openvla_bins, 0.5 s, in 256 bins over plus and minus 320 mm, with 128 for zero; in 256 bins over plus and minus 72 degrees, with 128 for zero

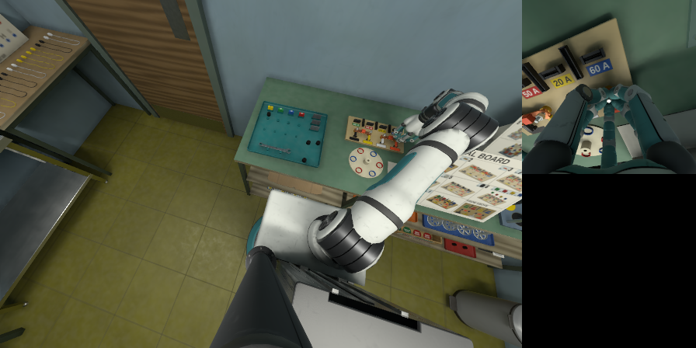R 715 -187 898, 0 36 93, -1 93 -36, 8, tips 0 -12 146, 12 -4 146, 7 10 146, -7 10 146, -11 -4 146. Base. Camera 818, 0 -36 -93

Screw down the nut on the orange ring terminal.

128 128 128 128 145 170 6 128 128 128 128 128 128 129 128 128 128 128 128 128 128 128 128 128 128
